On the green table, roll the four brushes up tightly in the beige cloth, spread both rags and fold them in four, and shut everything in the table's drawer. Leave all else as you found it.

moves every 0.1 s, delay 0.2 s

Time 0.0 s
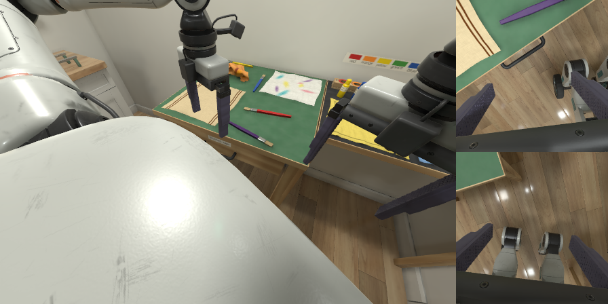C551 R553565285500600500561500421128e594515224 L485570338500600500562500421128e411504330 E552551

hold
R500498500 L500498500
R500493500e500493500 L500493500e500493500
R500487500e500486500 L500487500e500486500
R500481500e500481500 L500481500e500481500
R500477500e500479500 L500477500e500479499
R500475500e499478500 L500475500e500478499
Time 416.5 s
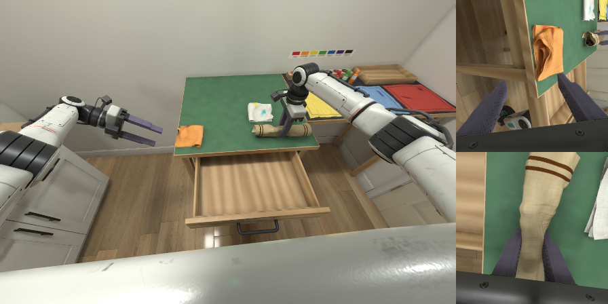C554 R560628370500600500493500600030e589558300 L427619356579561506560420504085e405556288 E494554

R500501500500500500495
hold
R500501500500500500505
R500501500500500500505
hold
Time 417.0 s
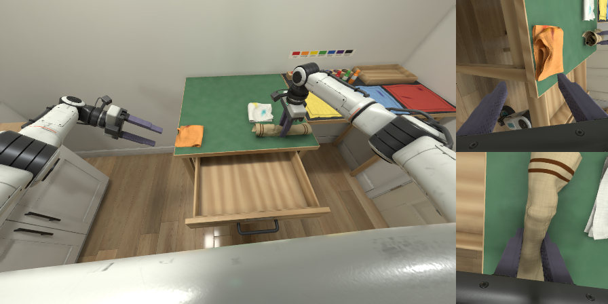C554 R560628370500600500493500600027e589558300 L427619356579561506560420504085e405556288 E494554

hold
hold
hold
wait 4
R500499500
R500497500
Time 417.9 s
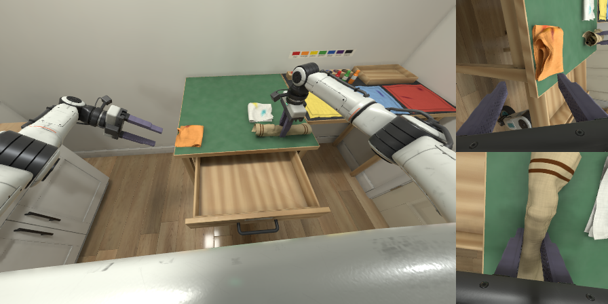C554 R560628370500600500493500600027e589558300 L427619356579561506560420504085e405556288 E494554

R500495501500500500505
R500494501
R500495500
R500495500
R500495500500500500505
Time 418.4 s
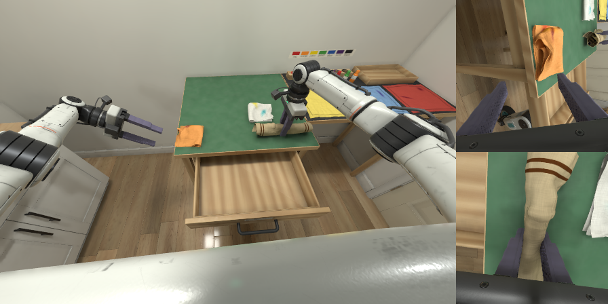C554 R560626370500600500493500600025e589557300 L427619355579561506560420504085e405556288 E494554

R500496500
R500496500500500500505
R500496500
R500497500501500500505
hold
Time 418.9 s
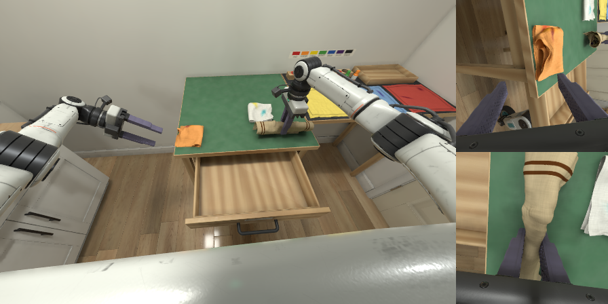C554 R560623369500600499493501600022e589557301 L427619355579561506560420504085e405556288 E494554

hold
hold
R500496500
R500493500
R500492500
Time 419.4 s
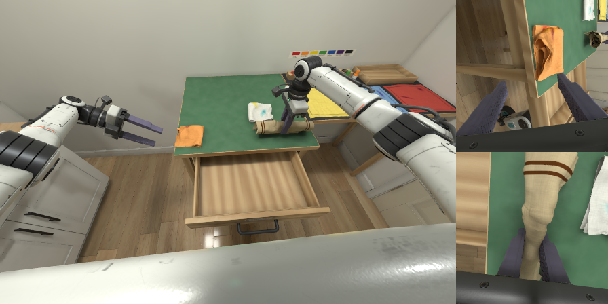C554 R560623369500600500493500600022e590556300 L427619355579561506560420504085e405556288 E494554

R501493500
R501493500
R500493500
R499494500
R499496500
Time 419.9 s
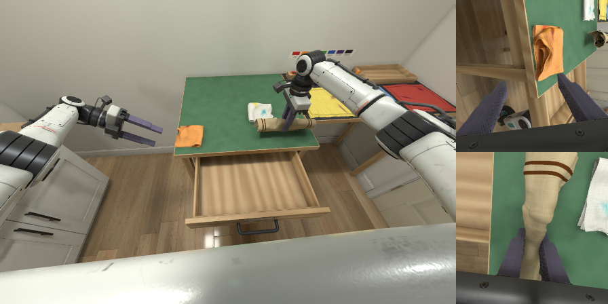C554 R560619369500600500493500600022e590555301 L427619355579561506560420504085e405556288 E494554

R497496498
R494496496
R490497493
R487498490
R485498489
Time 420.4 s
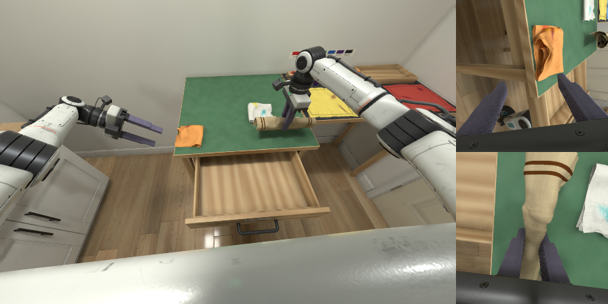C554 R558617368500600500493500600022e591555300 L427619355579561506560420504085e405556288 E494554

R485498489
R486499489
R486500490
R486500490
R486500490
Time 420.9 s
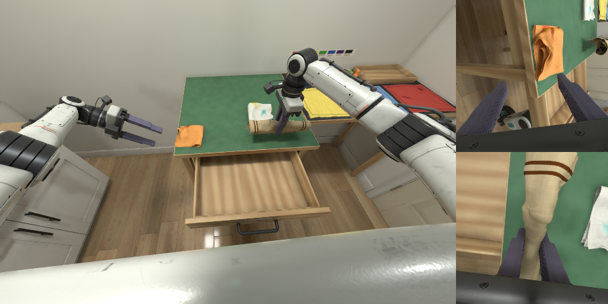C554 R550616362501600500493500600022e591557300 L427619355579561506560420504085e405556288 E494554

R485501489
R486501490e499500500
R492501494
hold
hold
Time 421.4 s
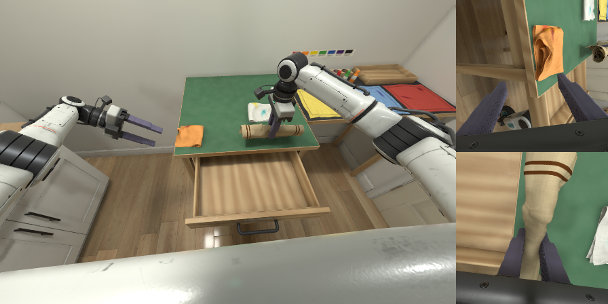C554 R543617357501600500493500600022e591558300 L427619355579560506560420504085e406556288 E494554

hold
hold
hold
hold
hold
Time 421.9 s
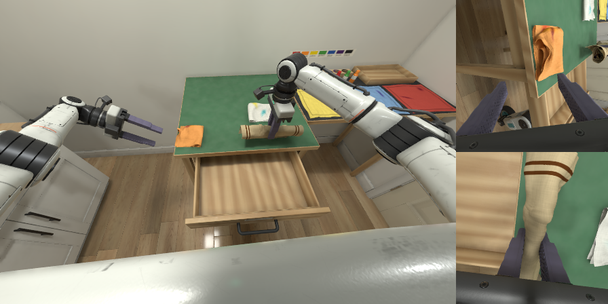C554 R543617357500600500493500600022e591558299 L427619355579561506560420504085e406556288 E494554

hold
R498499492
R496499485
R496500482 L500500500
R497501481499500500505
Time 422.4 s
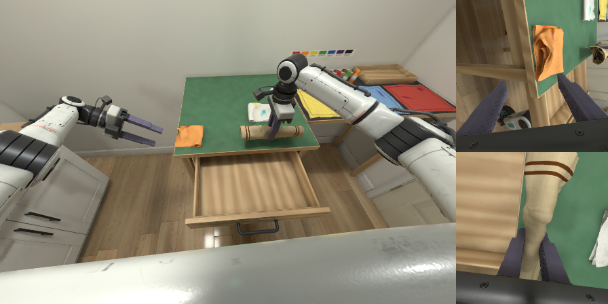C554 R542616353500600501493499600020e592559298 L427619355579561506560420504085e406556288 E494554

R497500481
R498500481
R499500481500500500505
R499500481
R499501480
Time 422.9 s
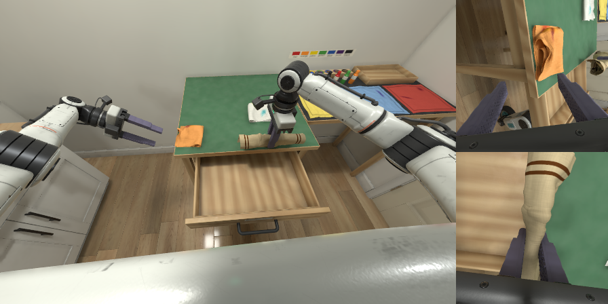C554 R540617343500600500493500600019e597561295 L427619355579561506560420504085e406556288 E494554

R499502479
R500504479
R500505479
R500506480
R500508481
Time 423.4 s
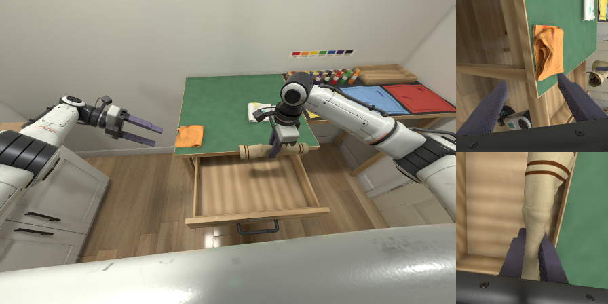C554 R540618331500600501493499600019e602563290 L427619355579561506560420504085e406556288 E494554

R501511482
R502514484
R501518485
R501520487
R501520489
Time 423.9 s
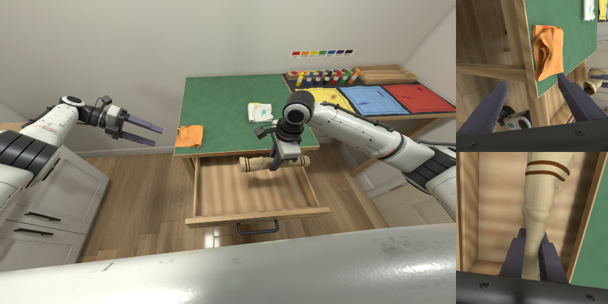C554 R540625322500600500493500600019e605567285 L427619356579561506560420504085e406556288 E494554

R500519492
R500518494
R500516496
R500515497
R500515498
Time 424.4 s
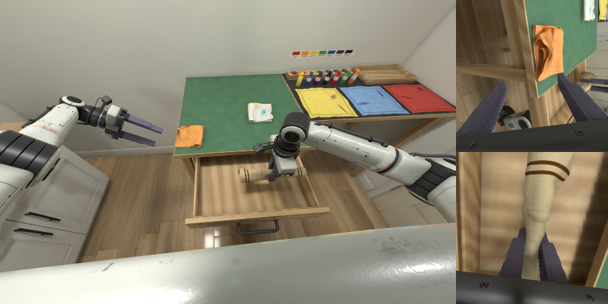C554 R541636317500600500493500600019e607570282 L427619356579561506560420504085e406556288 E494554

R500514498
R500513499
R500512499
R500511499
hold
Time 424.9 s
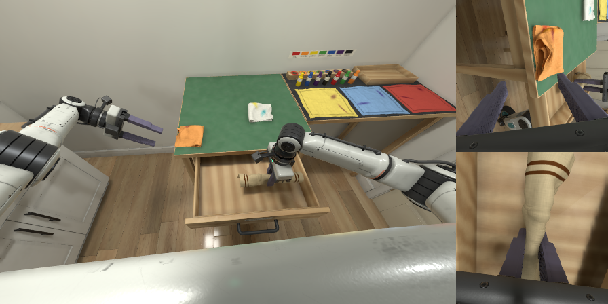C554 R541644317500600500493500600019e606573280 L427619356579561506560420504085e406556288 E494554

R501502500
hold
hold
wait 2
R500504501
R499508503
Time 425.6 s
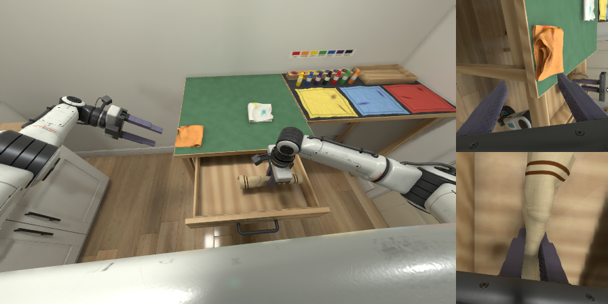C554 R541645316500600500493500600019e606573280 L427619356579561506560420504085e406556288 E494554

R499509504
R500508505
R500506506
R499505508
R498504510
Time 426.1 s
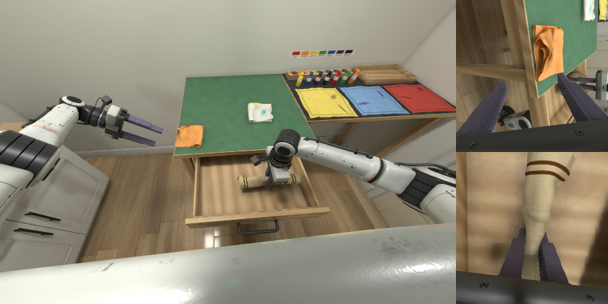C554 R541650319500600500493500600019e604575280 L427619356579561506560420504085e406556288 E494554

R499504512
R499504512
R499503511
R500502510
R500502509
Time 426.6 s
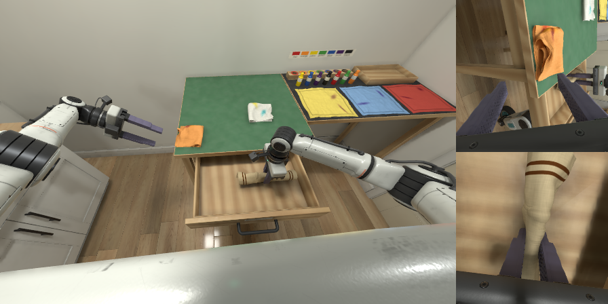C554 R540652325500600500493500600019e601576282 L427619356579561506560420504085e406556288 E494554

R499502509
R499502509
R499502508
R499502507
R499501507
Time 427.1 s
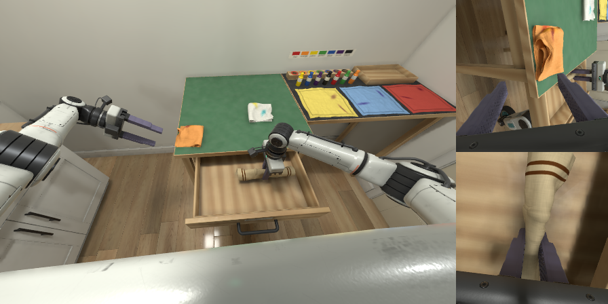C554 R540654330500600500493500600019e599576284 L427619356579561506560420504085e406556288 E494554

R499501507
R500501507
R500501506
R500501504
hold
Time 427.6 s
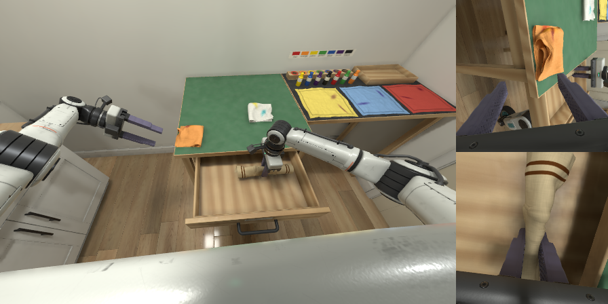C554 R540654333500600500493500600019e596576286 L427619356579561506560420504085e406556288 E494554

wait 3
R500500499500500500519
hold
R500500500
hold
hold
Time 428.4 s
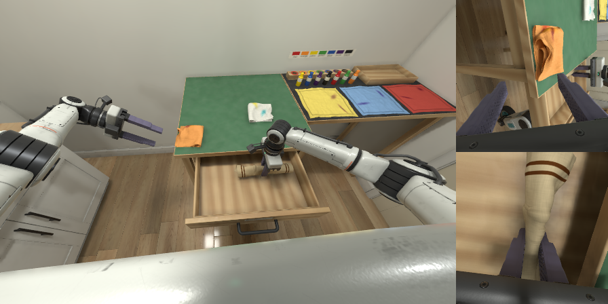C554 R540655334500600500493500600034e596576286 L427619356579561506560420504085e406556288 E494554

hold
hold
R500500500500500500522
R500500499
hold
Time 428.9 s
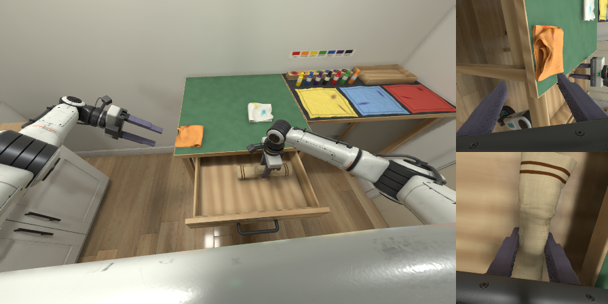C554 R540655334500600500493500600038e596576286 L427619356579561506560420504085e406556288 E494554

R500500499
R500500499
hold
hold
hold
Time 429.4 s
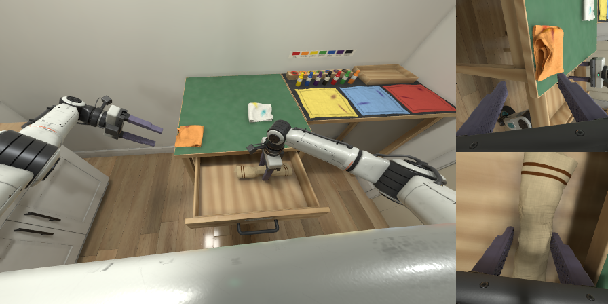C554 R540655333500600500493500600060e597576286 L427619356579561506560420504085e406556288 E494554

hold
R500498500
R500495500
R500493500
R500492500
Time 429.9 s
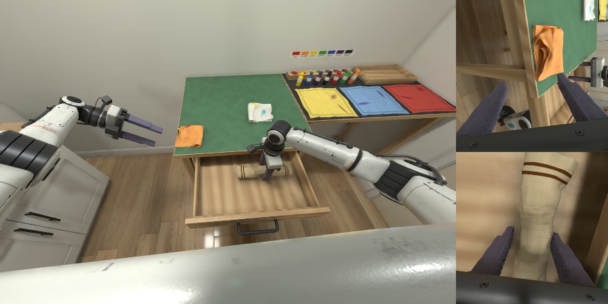C554 R540654333500600500493500600060e597576286 L427619356579561506560420504085e406556288 E494554

R500491499
R500489499e505493502
R501488499502500500500
R501486499503500501500
R501484499504500501500
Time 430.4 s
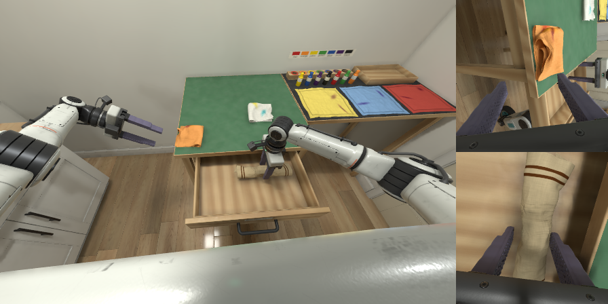C554 R540648333500600501493499600060e599573286 L427619356579561506560420504085e406556288 E494554

R501482499504500500500
R500480499504500500500
R501477499505500500500
R502473500508500501500
R502469501511500501500
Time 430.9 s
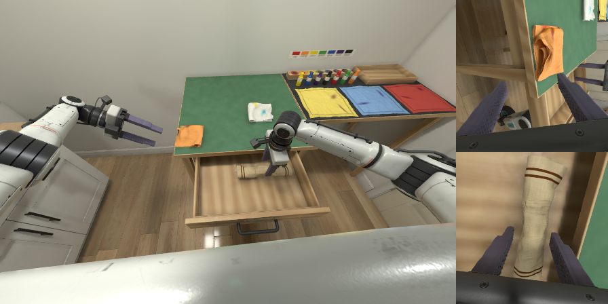C554 R540638332499600509493491599060e604570285 L427619356579560506560420504085e406556288 E494554

R503465501512500501500
R504464501511500501500
R503477501507500500500
hold
hold
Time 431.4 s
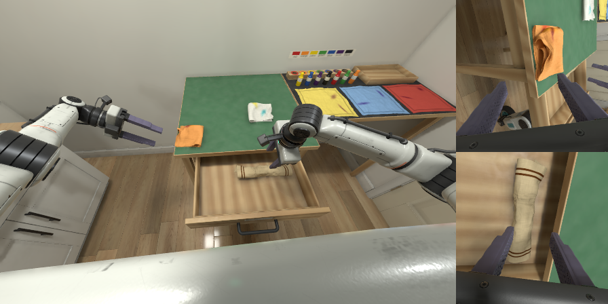C554 R542620333498596529493471595060e611564282 L427619356579560506560420504085e406556288 E494554

hold
hold
hold
R500493520505500501460
R500486540509500501460
R500485546510500501460
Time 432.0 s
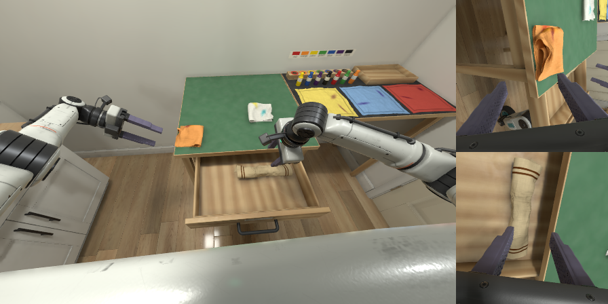C554 R542620334498595530493470595060e611564282 L427619356579561506560420504085e406556288 E494554

R499487546511500501460
R499490545512500501476
R499494544511500501500
R498498545509500500500
R498501548508500500500
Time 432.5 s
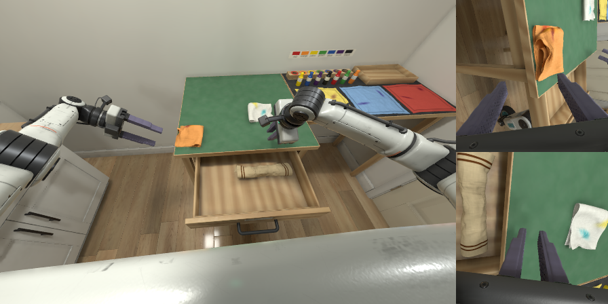C554 R542613359496587549494451587010e607564286 L427619356579561506560420504085e406556288 E494554

R497502550507500501500
R497504550507500501500
R497505548508500501500
R497505544508500501500e480500512
R497506537507500500500
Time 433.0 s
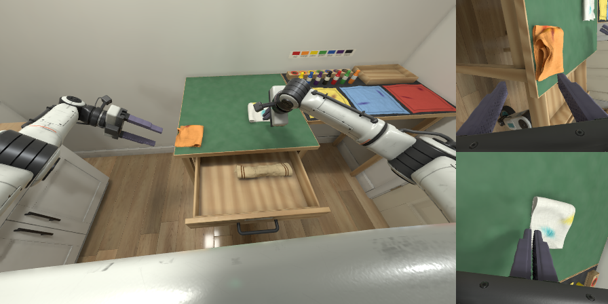C554 R541614386496580560494440580004e596565293 L427619356579561506560420504085e406556288 E494554

R498507530506500500500
R498509522504500501500
R498512516
R499513512501500500500
R499513508
